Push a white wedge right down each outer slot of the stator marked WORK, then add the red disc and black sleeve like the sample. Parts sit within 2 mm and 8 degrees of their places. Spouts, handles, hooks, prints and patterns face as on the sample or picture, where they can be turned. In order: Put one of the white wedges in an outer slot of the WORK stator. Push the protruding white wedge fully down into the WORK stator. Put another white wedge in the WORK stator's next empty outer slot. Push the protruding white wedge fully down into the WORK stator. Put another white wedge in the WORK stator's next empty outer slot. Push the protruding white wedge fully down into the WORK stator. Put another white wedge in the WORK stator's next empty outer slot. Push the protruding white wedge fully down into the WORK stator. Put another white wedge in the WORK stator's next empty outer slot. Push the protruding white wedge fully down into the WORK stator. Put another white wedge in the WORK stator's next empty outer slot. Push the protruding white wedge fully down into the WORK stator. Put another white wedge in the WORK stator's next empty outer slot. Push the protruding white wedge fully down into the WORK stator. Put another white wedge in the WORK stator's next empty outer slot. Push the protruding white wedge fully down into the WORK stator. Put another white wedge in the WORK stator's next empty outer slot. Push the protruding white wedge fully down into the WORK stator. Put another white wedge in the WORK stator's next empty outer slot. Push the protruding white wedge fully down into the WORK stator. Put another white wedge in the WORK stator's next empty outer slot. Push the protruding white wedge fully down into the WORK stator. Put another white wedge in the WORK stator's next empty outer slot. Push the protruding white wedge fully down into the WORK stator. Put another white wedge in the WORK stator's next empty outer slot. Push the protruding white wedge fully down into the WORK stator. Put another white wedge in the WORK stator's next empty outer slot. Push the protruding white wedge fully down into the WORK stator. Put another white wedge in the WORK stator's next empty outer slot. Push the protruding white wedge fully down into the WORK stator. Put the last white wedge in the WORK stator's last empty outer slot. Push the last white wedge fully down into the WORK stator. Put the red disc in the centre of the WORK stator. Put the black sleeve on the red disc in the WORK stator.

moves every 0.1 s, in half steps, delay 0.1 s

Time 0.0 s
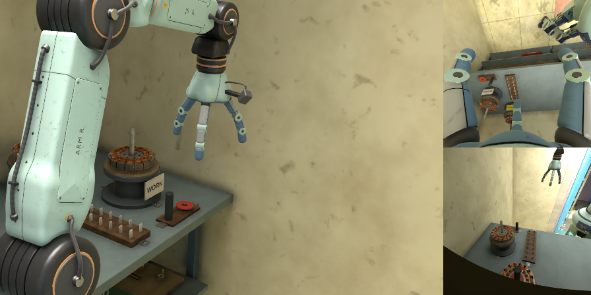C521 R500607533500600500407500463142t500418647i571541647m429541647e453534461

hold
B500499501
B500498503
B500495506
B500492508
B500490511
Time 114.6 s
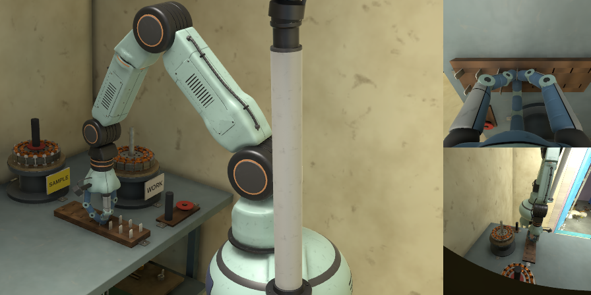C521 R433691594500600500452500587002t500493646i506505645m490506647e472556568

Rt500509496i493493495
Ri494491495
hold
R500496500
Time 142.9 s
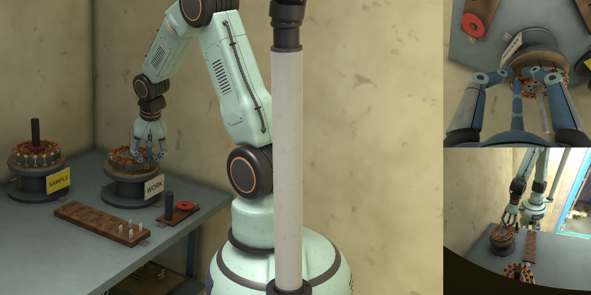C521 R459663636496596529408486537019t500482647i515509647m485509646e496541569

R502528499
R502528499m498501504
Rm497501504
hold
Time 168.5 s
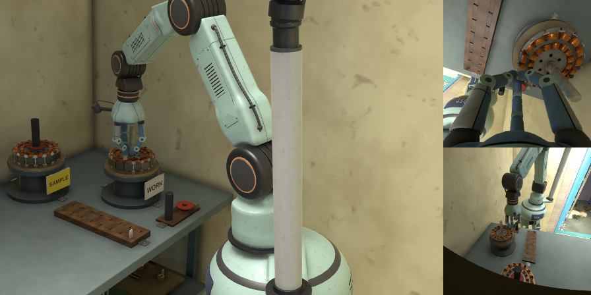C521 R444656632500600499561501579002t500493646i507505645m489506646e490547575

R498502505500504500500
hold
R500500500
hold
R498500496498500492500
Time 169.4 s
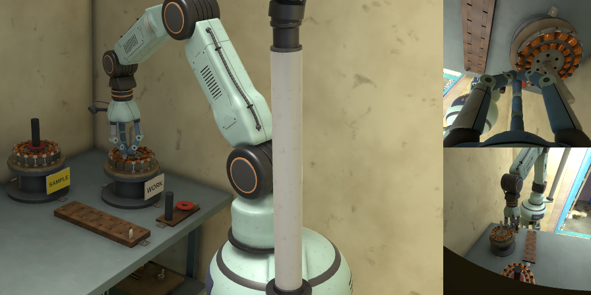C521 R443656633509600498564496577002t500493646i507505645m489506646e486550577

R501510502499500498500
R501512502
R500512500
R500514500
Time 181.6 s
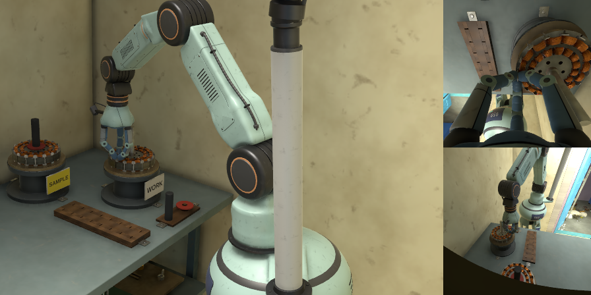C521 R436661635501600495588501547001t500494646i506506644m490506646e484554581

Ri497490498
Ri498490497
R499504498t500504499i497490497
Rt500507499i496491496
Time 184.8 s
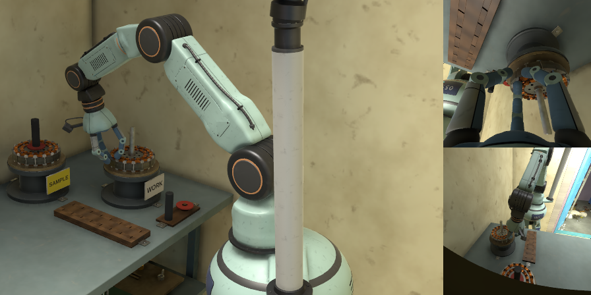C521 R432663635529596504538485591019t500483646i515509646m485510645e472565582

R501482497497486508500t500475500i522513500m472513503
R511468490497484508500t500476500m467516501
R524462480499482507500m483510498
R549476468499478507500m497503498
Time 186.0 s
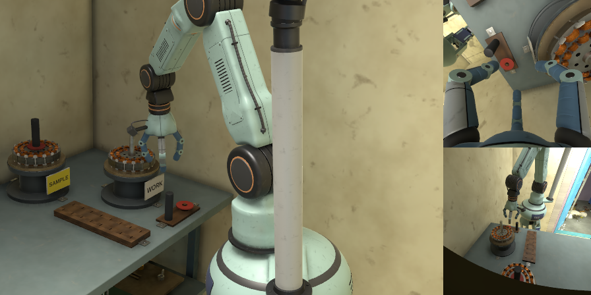C521 R472662628507600506484495599070t500457646i537522646m462522647e499540569

R571578507494466507500
R553590504494466505500
R533592505494470505500
R516582501495476503500
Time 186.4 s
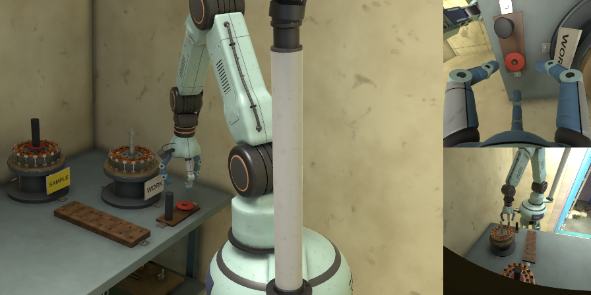C521 R486679629502600502461499592070t500457646i537522646m462522647e501544580

R506566499496484502500
R500548500
R500536500
R500520500
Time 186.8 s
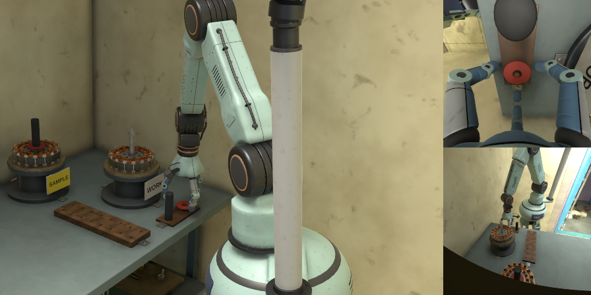C521 R487693629500600500452500588070t500457646i537522646m462522647e497552591

hold
hold
hold
Rt500505500i496497500m505497499
hold
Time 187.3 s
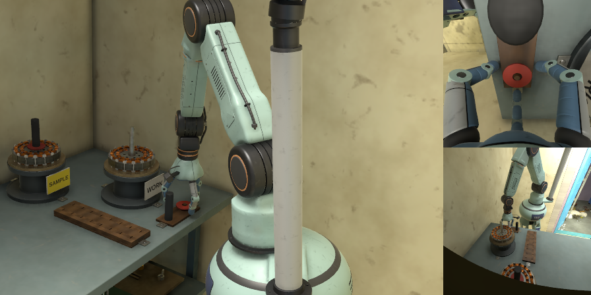C521 R487694629500600500452500588069t500458646i537521646m463521647e497554592

hold
Rt500505500i496498500m504498500
Rt500505500i496498500m504498500
Rt500505500i496498500
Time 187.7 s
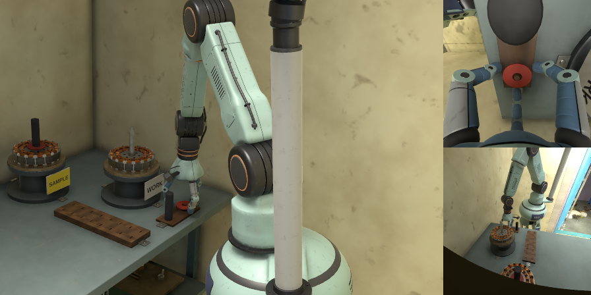C521 R487694629500600500452500588059t500463646i533519647m468519646e497554592

Rt500505500i496498500m504498500
Rt500505500i496498500m504498500
Rt500505500i496498500m504498500
Rt500502500i499499500m504498500
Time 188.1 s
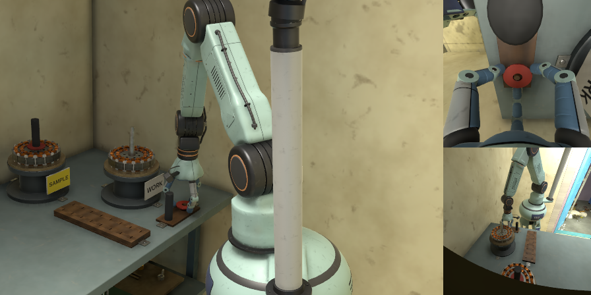C521 R487694629500600500452500588048t500469647i528517647m472516646e497554592

Ri498498499m501499499
Rt500505498i493496498m506496498
R500490500t500506498i492495497
R499472498m507496498
R499444498
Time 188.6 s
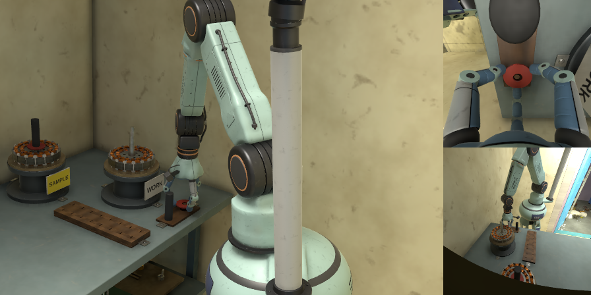C521 R487693629500600500453500588046t500470646i527516646m473516646e497553592

R499414498i493496498
R499396498
R500388500
R498390501
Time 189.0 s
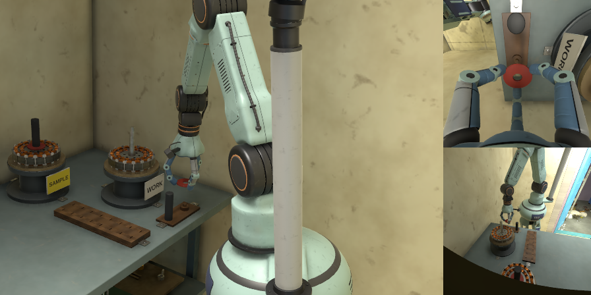C521 R487673629500600501452499588046t500470646i527516646m473516646e502544580

R495388504
R482394508
R462402518
R438422529
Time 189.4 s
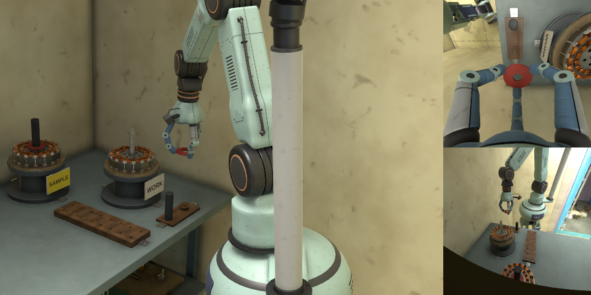C521 R484650630500600501453499588046t500470646i527516646m473516646e508536566

R418446538
R404466545
R398480547
R400492546
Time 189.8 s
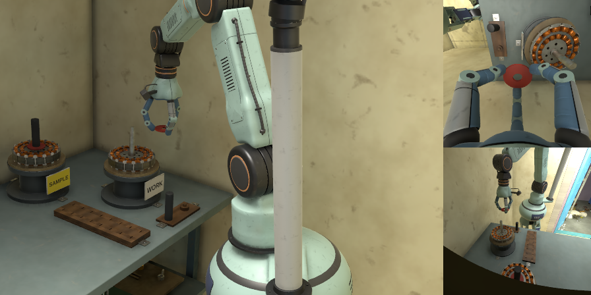C521 R466638639501600500453500588046t500470646i527516646m473516646e504538568

R404502545
R420508537
R442510527
R467506513
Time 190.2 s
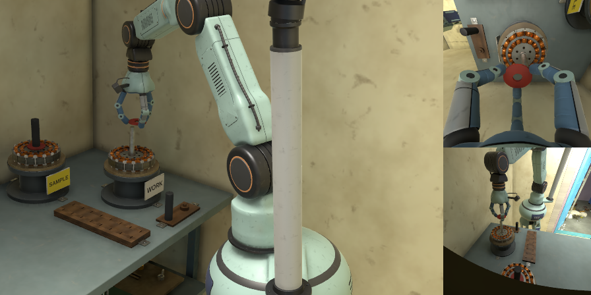C521 R446639648501600500453501588046t500470646i527516646m473516646e492549581

R487502506
hold
hold
R504512500
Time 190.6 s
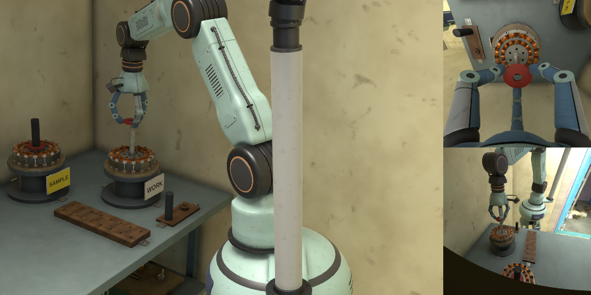C521 R445639649500600500453500588046t500470646i527516646m473516646e491550582

R506522499
R504526500
R500528500
R500540500i494495498
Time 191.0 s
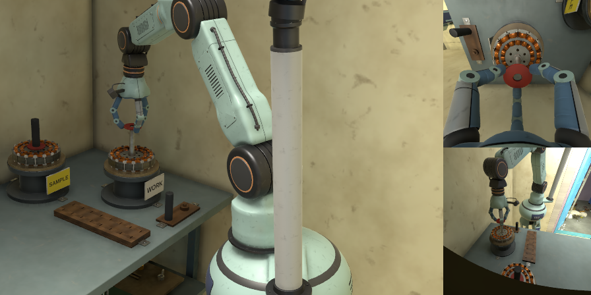C521 R445644649500600500453500588046t500470646i527516646m473516646e491550582

R500554500
R500562500
R500560500
R500546500
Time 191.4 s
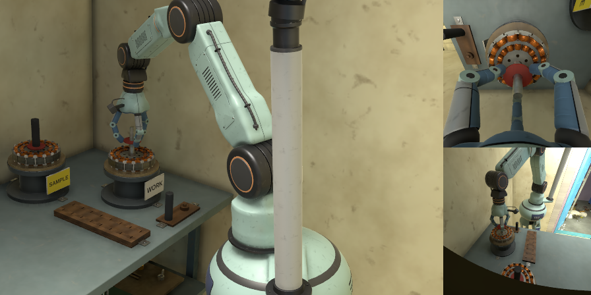C521 R445655649500600500453500588046t500470646i528516646m473516646e489553585

R500530500
R500516500
hold
hold
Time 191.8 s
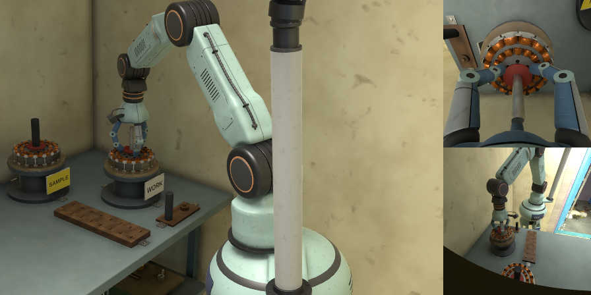C521 R445661649500600500453500588046t500470646i528516646m473516646e487556587

hold
R500476500t500503499i497498499m503498499
R500448500t500501500i499500500m501500500
R500420500t500498500i502501500m498501500
R500406500t500496500i503502500m496502500
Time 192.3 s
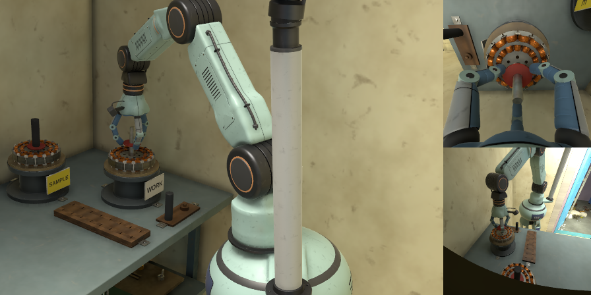C521 R445654649500600500453500588048t500469647i528516646m473516646e488554585

R501410497
R507422492t500497500m498501500
R521450475t500498500
R539480455
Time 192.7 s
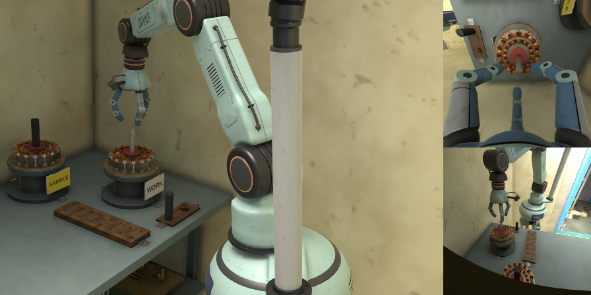C521 R446635648500600501453499588055t500465647i531518646m469518646e492548580

R555504437
R563520427
R565538426
R560550430
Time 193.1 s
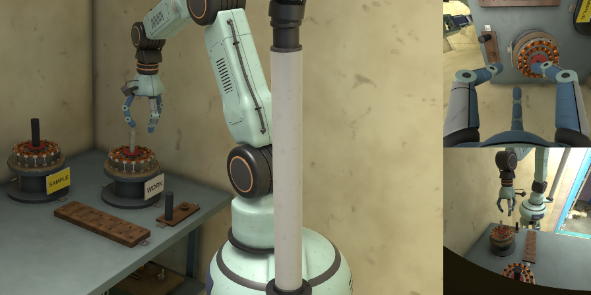C521 R458637633500600501453499588055t500464647i531518646m469518646e500539569

R556562435
R552568441
R551574443
R543576449
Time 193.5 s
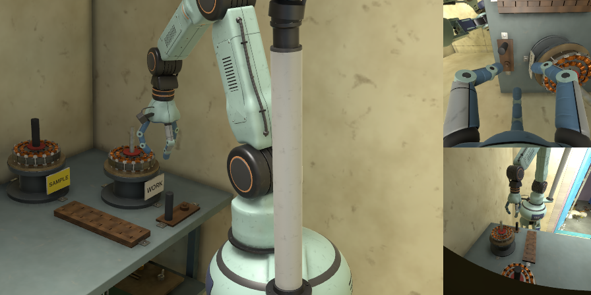C521 R470651619500600501452499588055t500464647i531518646m469518646e505535561

R532586461
R520590477
R510580489
R505564496
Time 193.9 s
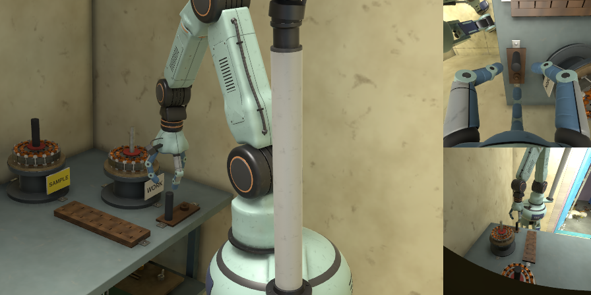C521 R477670612500600500452500588055t500464647i531518646m469518646e502537565

R502546499
R500534500
R498518501
hold
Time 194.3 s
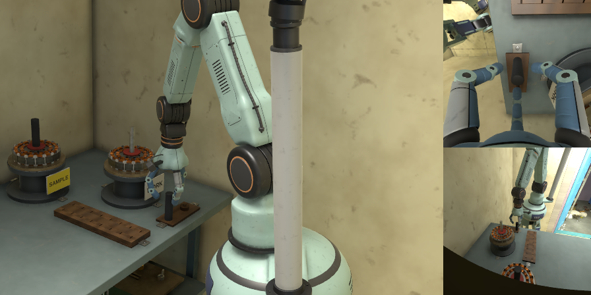C521 R477680612500600500452500588055t500464647i531518646m469518646e497542573

R500500500
hold
Rt500506500i495497500m504497500
Rt500512500i490494500m510494500
Rt500512500i490494500
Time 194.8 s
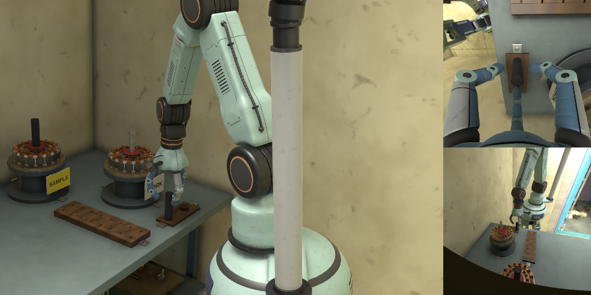C521 R477680612500600500452500588047t500469647i528516646m472516646e497542573

Rt500512500i490494500m510495500
Rt500511500i490494500m510494500
Rt500502499i497499499m502499499
Rt500507497i491495496m509495496
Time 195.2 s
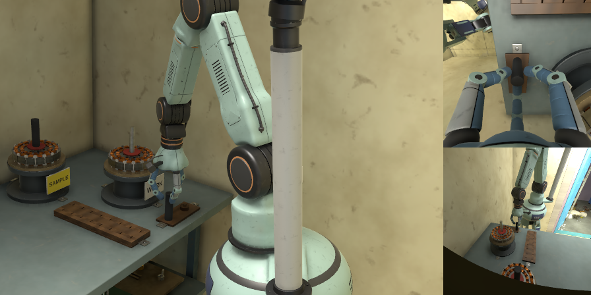C521 R477680612500600500452500588023t500482647i518510647m482510647e497542573

Rt500501500i499499500m501499500
Rt500507498i492495497m508495497
Rt500512495i486492493m514492493
R500498500t500515493i482490490m518490490
R501482502
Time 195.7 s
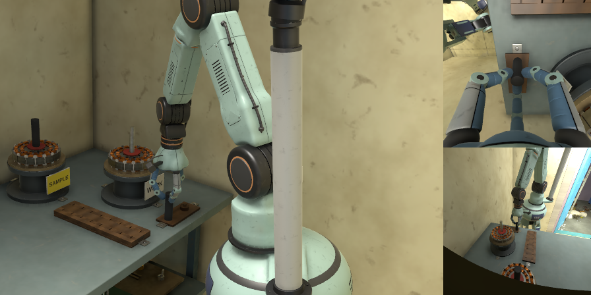C521 R477680612500600500452500588018t500484646i515508646m485509645e497542573

R501462502i483490490
R500444500
R500428500
R500412500
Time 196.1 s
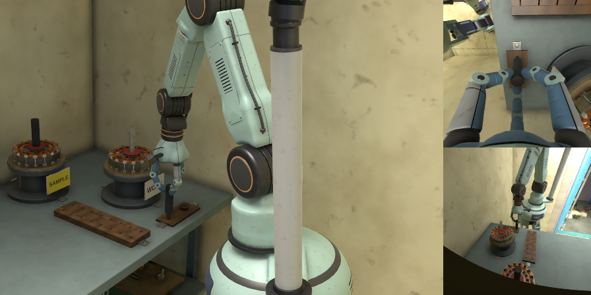C521 R477672612500600500452500588017t500485646i514508645m485509645e500539568

R500400500
R500394500
R498394501
R492400510
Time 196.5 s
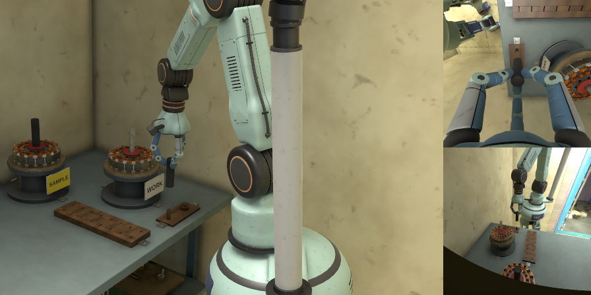C521 R477651612500600501453499588017t500485646i514508645m485509645e510532555

R483404521
R468416539
R451434556
R439456568
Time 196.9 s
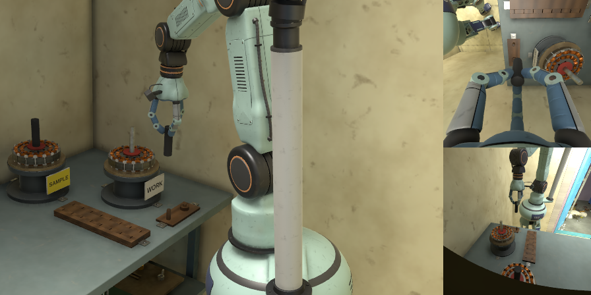C521 R473630616500600501453499588017t500485646i514508645m485509645e513531549

R433474575
R431486580
R432494578
R433502575501498502500
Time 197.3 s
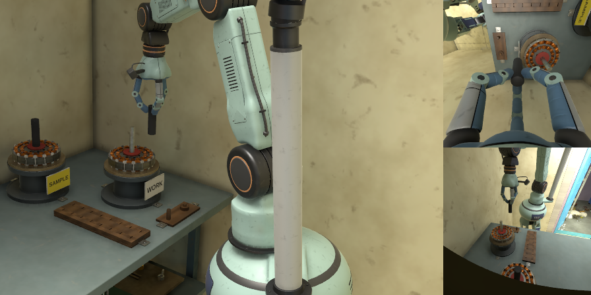C521 R460623632501600500453500588017t500485646i514508645m485509645e504536563

R437508569
R454508552
R471506533
R487504515
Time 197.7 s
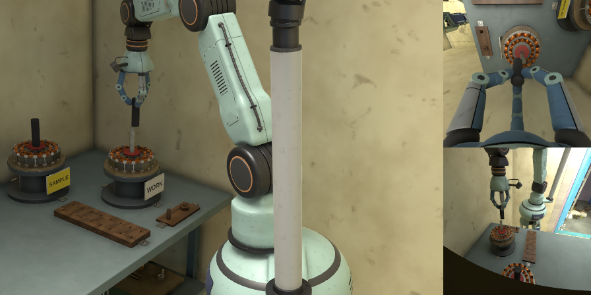C521 R447624647500600500452501588017t500485646i514508645m485509645e495545577

hold
R500500500
hold
R500502500
